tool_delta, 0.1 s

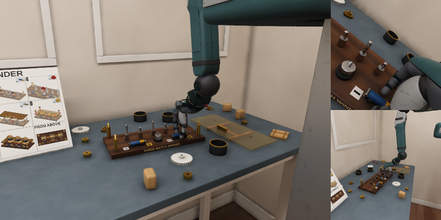R 52 347 804, -8 100 1, -38 -4 92, 13, tips 15 26 124, 15 66 125, 7 43 70. Base. Camera 385, 0 31 95, 100 -1 0

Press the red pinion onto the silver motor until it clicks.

R501500487500500500498t500501500i500499500m500500504 B500500500
